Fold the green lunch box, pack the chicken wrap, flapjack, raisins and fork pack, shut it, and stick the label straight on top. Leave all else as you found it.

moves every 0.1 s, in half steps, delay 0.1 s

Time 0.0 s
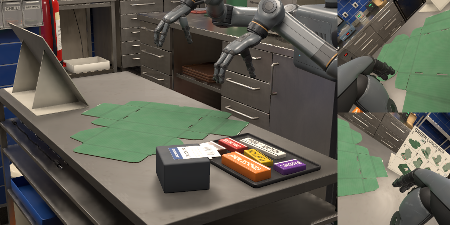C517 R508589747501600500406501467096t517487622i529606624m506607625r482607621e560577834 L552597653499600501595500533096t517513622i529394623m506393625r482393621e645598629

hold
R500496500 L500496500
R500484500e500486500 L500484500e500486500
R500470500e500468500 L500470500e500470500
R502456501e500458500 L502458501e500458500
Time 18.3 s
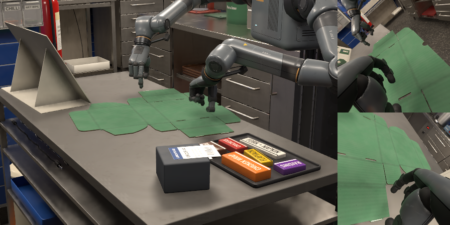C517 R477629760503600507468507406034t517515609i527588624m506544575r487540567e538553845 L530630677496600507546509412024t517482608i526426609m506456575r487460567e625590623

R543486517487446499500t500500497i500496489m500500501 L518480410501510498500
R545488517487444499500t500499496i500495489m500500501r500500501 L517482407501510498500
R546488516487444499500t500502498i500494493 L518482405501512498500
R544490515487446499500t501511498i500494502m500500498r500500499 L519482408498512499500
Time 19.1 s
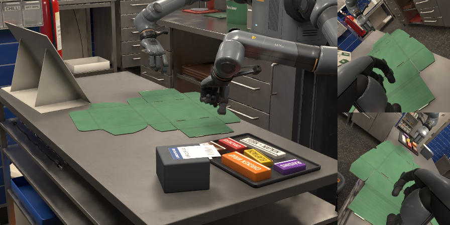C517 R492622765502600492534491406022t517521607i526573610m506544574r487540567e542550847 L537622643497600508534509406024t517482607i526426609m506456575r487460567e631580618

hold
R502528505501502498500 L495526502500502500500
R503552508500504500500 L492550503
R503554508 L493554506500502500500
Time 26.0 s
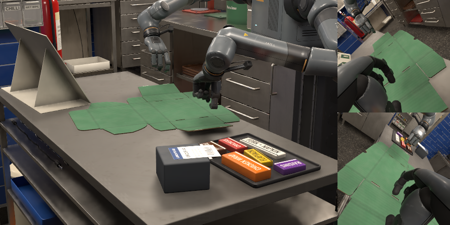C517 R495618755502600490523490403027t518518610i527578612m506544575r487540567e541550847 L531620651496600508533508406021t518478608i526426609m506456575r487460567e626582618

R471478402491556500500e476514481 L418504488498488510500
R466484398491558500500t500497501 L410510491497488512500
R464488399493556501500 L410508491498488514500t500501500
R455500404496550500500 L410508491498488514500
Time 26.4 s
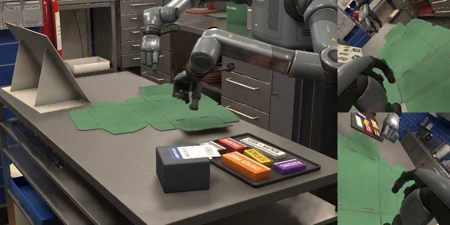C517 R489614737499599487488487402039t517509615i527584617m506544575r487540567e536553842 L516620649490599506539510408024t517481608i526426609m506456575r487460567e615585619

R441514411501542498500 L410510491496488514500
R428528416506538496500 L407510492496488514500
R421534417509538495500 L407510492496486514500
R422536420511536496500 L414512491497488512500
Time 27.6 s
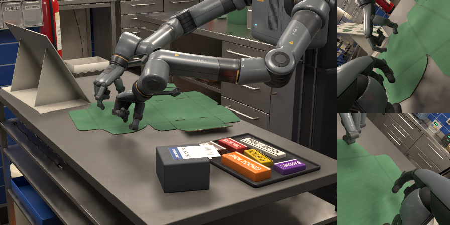C517 R452634694500600500428500431039t517508615i527584617m506544575r487540567e516577788 L467635645471596499552515416024t517481608i526426609m506456575r487460567e580588634

R500528500500500500500 L491526500
R502516501 L500514500
R502508501
Rt500500501
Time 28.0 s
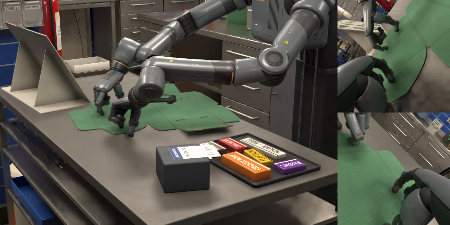C517 R452638694500600500428500431039t517509615i527585617m506544575r487540567e517579787 L465639646471596499552515416024t517481607i526426609m506456575r487460567e576588637

hold
Ri500499501
L497504501
L496504505
Rt501500501 L496506509
L496506509t501500500
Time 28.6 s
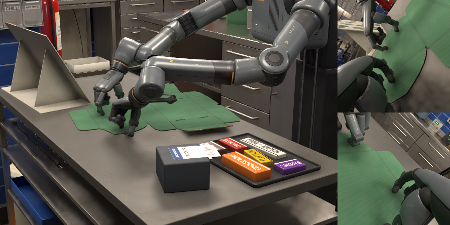C517 R452638694500600500428500431039t517509615i527584617m506544575r487540567e517579787 L465639646471596499552515416024t517481607i526426609m506456575r487460567e576588637

L496506509
L495506511
Ri500500499 L495504511
L496506509t502501501
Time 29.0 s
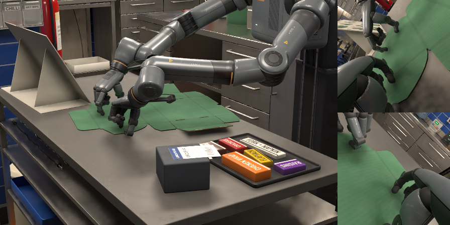C517 R452638694500600500428500431039t517509616i527584617m506544575r487540567e517579786 L464639648471596499553515416024t517481607i526426609m506456575r487460567e576588638

L496506509
L497506512
hold
Rt502499500
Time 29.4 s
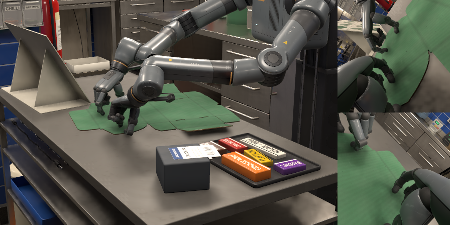C517 R452638694500600500428500431039t516509616i527584616m506544575r487540567e517579786 L464639649471596498553514416025t517482608i526426609m506456575r487460567e575588638

Lt502499500
hold
R499508502t503499501 L496506509t502498500
L496496509
R500508500 L496480509t503497500
L495466511
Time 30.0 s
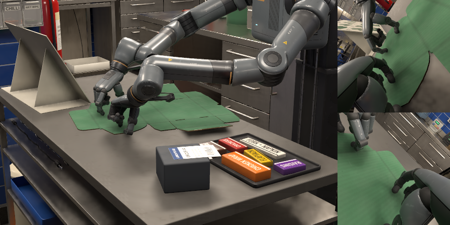C517 R452638694500600500428500431040t517508616i527584616m506544575r487540567e517579787 L464638650471596498553514416026t517484608i526426609m506456575r487460567e575588638

L495460517
L492464523t502495498
Rt502501501 L491468525t500498499
L493480516t498500500
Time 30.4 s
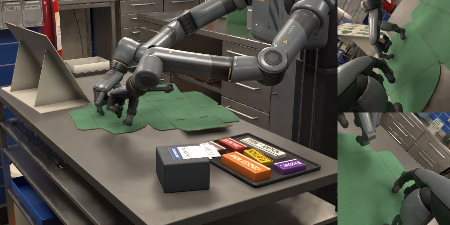C517 R452638694500600500428500431040t517508616i527584616m506544575r487540567e517579787 L463631653471596499552515416023t519481608i526426609m506456575r487460567e575587637

R503510499 L498490505t498501500
Rt501501500
R503510499
Rt501501500 L499502497t500501500
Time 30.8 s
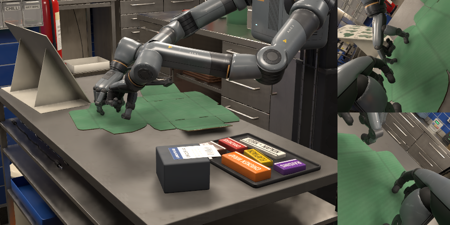C517 R452638694500600500428500431039t518508616i527584616m506544575r487540567e517579787 L462628655471596499552515416023t518481608i526426609m506456575r487460567e575587637

hold
L501504492
L507512475
R500508500 L511520461
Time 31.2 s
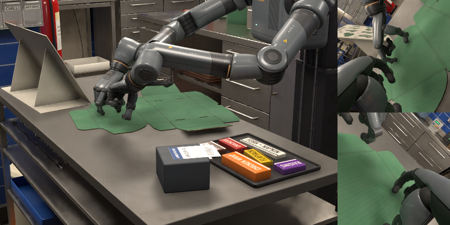C517 R452638694500600500428500431039t517508616i527584616m506544575r487540567e517579787 L463629654471596499552515416024t517482608i526426609m506456575r487460567e575587637

L512524457
L511524465
L506528481
L501530494
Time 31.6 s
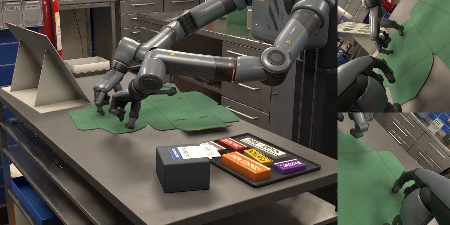C517 R452638694500600500428500431039t517508616i527584616m506544575r487540567e517579787 L466633646471596499553515416024t517482608i526426609m506456575r487460567e577587636

L497530501
L497526501
L497516501
hold
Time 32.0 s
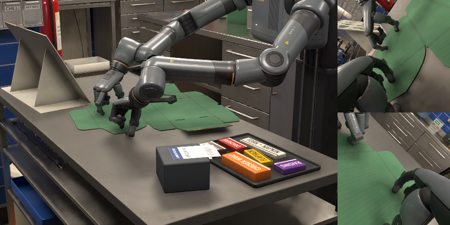C517 R452638694500600500428500431039t517508616i527584616m506544575r487540567e517579787 L465639646471596499553515416024t517482607i526426609m506456575r487460567e576588637

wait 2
L498506505
L496506509
L495506511
L495506511
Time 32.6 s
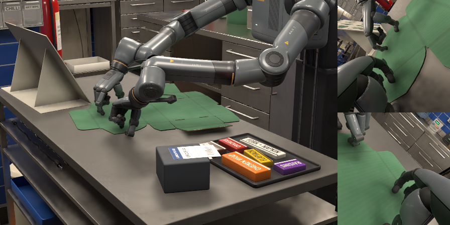C517 R452638694500600500428500431039t517509616i527584616m506544575r487540567e517579787 L465639646471596499553515416024t517482607i526426609m506456575r487460567e576588638

L495506511
L495506511
L495506511t501500501
L495506511500502500500
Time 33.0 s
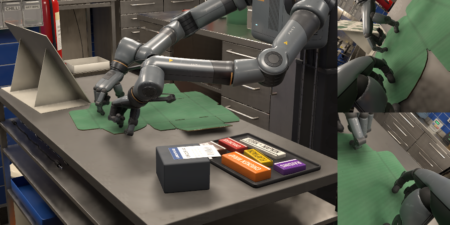C517 R452638694500600500428500431039t517509616i527584616m506544575r487540567e517579787 L464639648471596498553515416024t517481607i526426609m506456575r487460567e576589638

L495506511
L497508512
hold
hold
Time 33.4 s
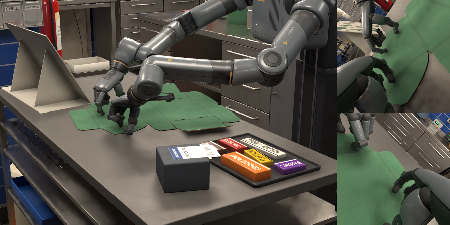C517 R452638694500600500428500431039t517509616i527584616m506544575r487540567e517579787 L464639650471596498552514416025t517483608i526426609m506456575r487460567e575589639

L497508507
Rt501500501 Lt502498500
Re498496504 L496504509
L496488509
L495474511t502497500
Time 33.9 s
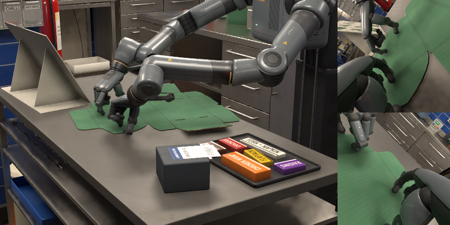C517 R452638694500600500428500431039t517508616i527584616m506544575r487540567e516579787 L464639650471596498552514416026t516483608i526426609m506456575r487460567e575589639

L494464513t502496499
Rt502501500 L494462519
L491464525t502495498
Rt502501500 L493472521t500500499
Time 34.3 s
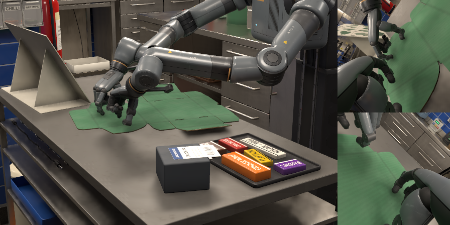C517 R452638694500600500428500431040t517508616i527584616m506544575r487540567e516578787 L463631653471596499552515416023t518480608i526426609m506456575r487460567e575588638

L495486511t499501500
R502508496 Lt499502500
L499502497
hold
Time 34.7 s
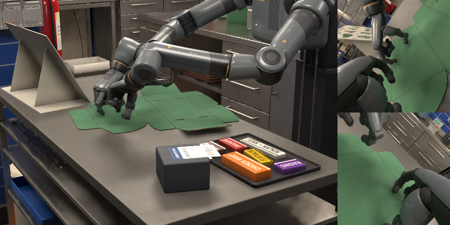C517 R452638694500600500428500431039t517508616i527584616m506544575r487540567e516578787 L462628656471596499552514416024t518481607i526426609m506456575r487460567e574587638

hold
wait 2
R501508498 L496502498
hold
Rt501501501
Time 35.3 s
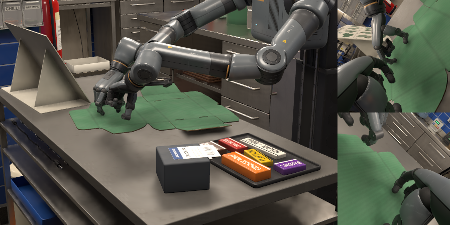C517 R452638694500600500428500431039t517508616i527584616m506544575r487540567e516578787 L462629655471596499552515416024t518482607i526426609m506456575r487460567e574587638

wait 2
R500510500 L505508485
R500512500 L509518465
R500514500 L512524457
R503516499t501502500 L509524465
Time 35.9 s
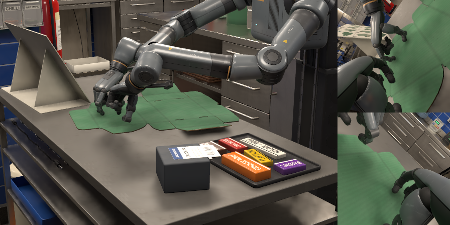C517 R452638694500600500428500431040t517508616i527584616m506544575r487540567e516578787 L463630652471596498552514416024t518482607i526426609m506456575r487460567e575587637

R502518501 L505526478
R500518500 L500530491
R500520500i500500501 L496532500
R500522500t502501501 L497530503
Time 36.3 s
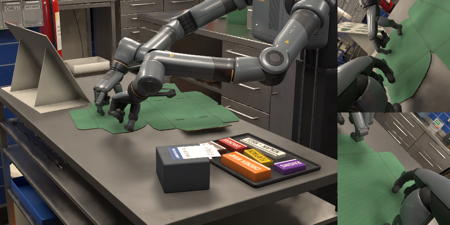C517 R452638694500600500428500431039t517509615i527584616m506544575r487540567e516578786 L465635647471596499552515416024t518482607i526426609m506456575r487460567e576588637

L497522503
hold
hold
Lt500500501
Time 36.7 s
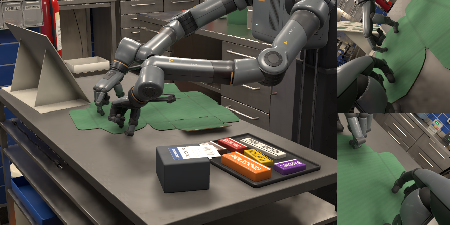C517 R452638694500600500428500431039t517508615i527584617m506544575r487540567e516578786 L465639648471596498552514416024t517481607i526426609m506456575r487460567e575588638

L495508502
L493508506
Rt503501501 L494508508
L494508508t500500501
L494510508
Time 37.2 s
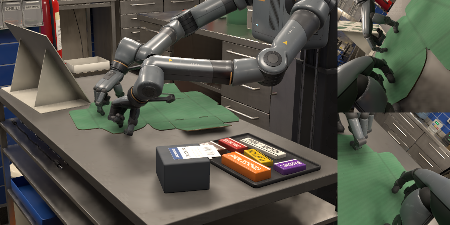C517 R452638694500600500428500431039t517508615i527584617m506544575r487540567e516578786 L464639649471596498552514416024t517481607i526426609m506456575r487460567e575588639

L493510510
L493508510
L494508508
Ri500501500 L493510510t502500501
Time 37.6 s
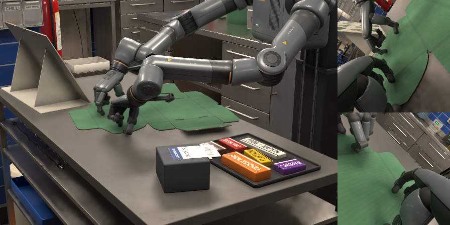C517 R452638694500600500428500431039t517508615i527584617m506544575r487540567e516578786 L464639650471596498552514416025t516482608i526426609m506456575r487460567e574589639

L493510510t502499500
L493510510
Rt503501502 Lt503498500
Lt503497500
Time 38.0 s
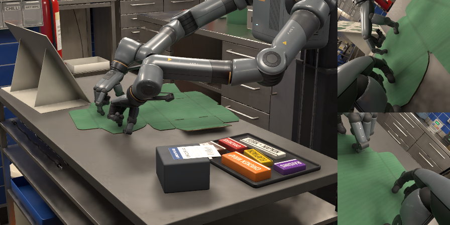C517 R452638694500600500428500431039t517508615i527584617m506544575r487540567e516578786 L463639651471596498552514416026t516484608i526426609m506456575r487460567e574589640

R500522500 L493510510
R500524500t504502502
L495510511t503496499
R500526500 L494510513t503495499
R500528500i500501501
L494504515t504494499
L493494516
L494484515t504493498
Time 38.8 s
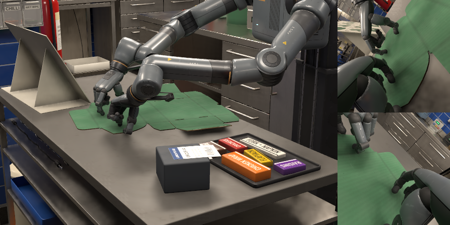C517 R452638694500600500428500430040t517508616i527584617m506544575r487540567e516578786 L463639651471596497552514416027t516484608i526426609m506456575r487460567e574589640

Rt504503501 L493476516t504492497
L491472520t504491497
R501530503t504504501i500502500 L489474526t504490496
L487476529t505490496
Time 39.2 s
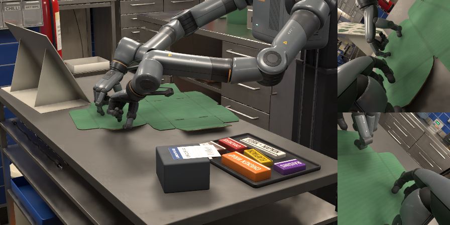C517 R452638693500600500428500430040t517508616i527583617m506544575r487540567e516578786 L463634651471596498552514416028t516485609i526426609m506456575r487460567e574588639

L488480532t505489496
Rt505504501 L487486536t505490496
L486492531
L489500526
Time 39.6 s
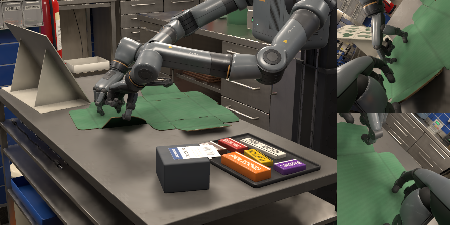C517 R452638694500600500428500430039t517508616i527584617m506544575r487540567e516578786 L462628655471596498552514416023t518480606i526426609m506456575r487460567e574587638

Lt503496500
Rt504503501 L492504503t501498501
R501528498 L496504498t500500502
Lt499501502
